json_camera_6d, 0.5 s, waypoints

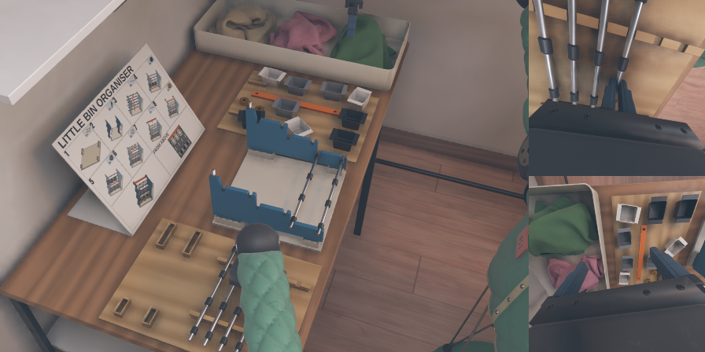R 247 -434 1569, 1 69 73, -18 72 -68, 110. L -13 276 1221, 0 68 73, 94 26 -24, 7. Camera 1105, 0 -69 -73
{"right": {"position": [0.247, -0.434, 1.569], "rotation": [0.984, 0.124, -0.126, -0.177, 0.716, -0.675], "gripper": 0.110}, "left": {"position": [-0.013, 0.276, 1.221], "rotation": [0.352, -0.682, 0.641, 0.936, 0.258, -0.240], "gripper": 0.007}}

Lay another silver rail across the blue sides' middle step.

{"right": {"position": [0.247, -0.434, 1.568], "rotation": [0.984, 0.125, -0.127, -0.178, 0.716, -0.676], "gripper": 0.110}, "left": {"position": [-0.011, 0.233, 1.188], "rotation": [0.352, -0.682, 0.641, 0.936, 0.258, -0.240], "gripper": 0.000}}
